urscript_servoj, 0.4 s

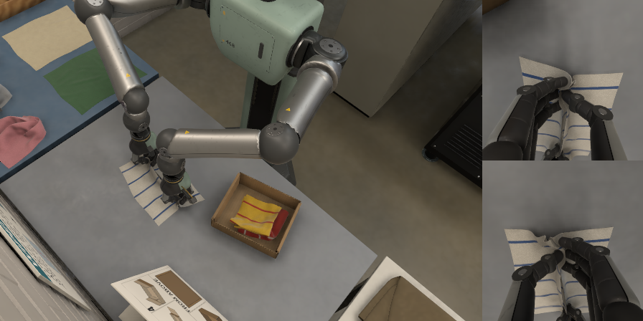R joints 101 21 -116 100 -66 8 0, 510 -93 28, -2 1 -100, -97 22 2, 0, tips 0 -8 142, 23 3 144, 0 10 147, -23 3 145. L joints 98 17 -113 88 -71 9 -32, 549 79 28, -1 1 -100, 97 -22 -1, 0, tips 0 7 142, 23 -1 143, 0 -11 146, -23 -4 144. Torso joints 680. Base. Camera 903 499 1202, -44 -26 -86, -62 78 8
servoj([1.7707, 0.3701, -2.0313, 1.7397, -1.1505, 0.1355, 0.0083]) # right
rq_move(255) # right
set_thumb([0.000, -0.008, 0.142]) # right
set_index([0.023, 0.003, 0.144]) # right
set_middle([0.000, 0.010, 0.147]) # right
set_ring([-0.023, 0.003, 0.145]) # right
servoj([1.7129, 0.2893, -1.9677, 1.5367, -1.2319, 0.1527, -0.5511]) # left
rq_move(254) # left
set_thumb([0.000, 0.007, 0.142]) # left
set_index([0.023, -0.001, 0.143]) # left
set_middle([0.000, -0.011, 0.146]) # left
set_ring([-0.023, -0.004, 0.144]) # left
set_torso([0.680])
set_base([0.000, 0.000, 0.0000])

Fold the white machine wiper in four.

servoj([1.7968, 0.3738, -2.0152, 1.7595, -1.1721, 0.1454, 0.0228]) # right
set_thumb([0.000, 0.002, 0.138]) # right
set_index([0.023, 0.002, 0.143]) # right
set_middle([0.000, -0.001, 0.143]) # right
set_ring([-0.023, 0.000, 0.143]) # right
servoj([1.7538, 0.2925, -1.9750, 1.5643, -1.2314, 0.1734, -0.5301]) # left
rq_move(255) # left
set_thumb([0.000, -0.001, 0.138]) # left
set_index([0.023, -0.001, 0.144]) # left
set_middle([0.000, -0.002, 0.144]) # left
set_ring([-0.023, -0.001, 0.144]) # left
set_base([0.000, 0.000, -0.0003])
